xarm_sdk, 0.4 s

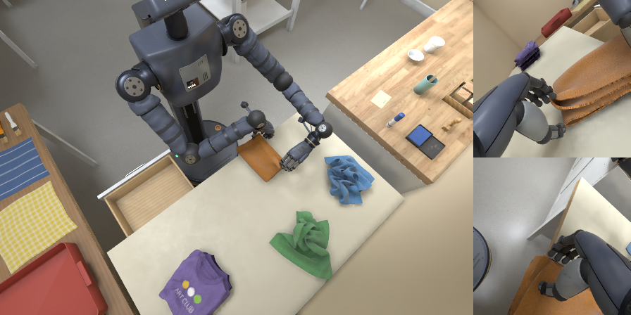R 370 148 844, -3 -26 -97, 9 96 -26, 46, tips 15 16 125, 21 77 125, 4 77 125, -12 78 121, -27 80 109. L 560 156 844, 0 -35 -94, 0 94 -35, 46, tips 15 -17 124, 21 -78 126, 4 -77 125, -13 -78 121, -27 -80 109. Base. Camera 702 -290 1839, -29 26 -92, 63 77 2
right.set_servo_cartesian([369.8, 148.2, 844.2, -165.0, -0.1, 174.6])
right.set_gripper_position(407)
right.move_thumb(15.0, 16.0, 124.5)
right.move_index(21.2, 77.0, 125.2)
right.move_middle(3.7, 77.0, 125.3)
right.move_ring(-12.4, 77.7, 121.4)
right.move_little(-27.3, 79.8, 109.3)
left.set_servo_cartesian([560.0, 155.5, 844.1, -159.8, -0.1, 179.6])
left.set_gripper_position(404)
left.move_thumb(14.9, -16.8, 124.0)
left.move_index(21.3, -77.6, 125.7)
left.move_middle(4.0, -77.1, 125.4)
left.move_ring(-12.6, -77.9, 121.4)
left.move_little(-27.5, -80.0, 109.2)
base.move(0.0, 0.0, 0.0)

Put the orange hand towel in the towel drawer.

right.set_servo_cartesian([369.3, 148.2, 850.3, -167.1, 0.3, 174.6])
right.set_gripper_position(434)
right.move_thumb(15.0, 14.0, 124.5)
right.move_index(21.2, 79.0, 125.2)
right.move_middle(3.7, 80.0, 125.3)
right.move_ring(-12.5, 79.7, 121.3)
right.move_little(-27.3, 81.8, 109.3)
left.set_servo_cartesian([560.5, 157.0, 849.0, -160.3, -0.2, 180.2])
left.set_gripper_position(369)
left.move_thumb(14.9, -18.8, 125.0)
left.move_index(21.3, -73.1, 125.7)
left.move_middle(4.0, -74.1, 125.4)
left.move_ring(-12.6, -75.9, 121.4)
left.move_little(-27.5, -78.0, 109.2)
base.move(-0.2, 0.0, 0.0)
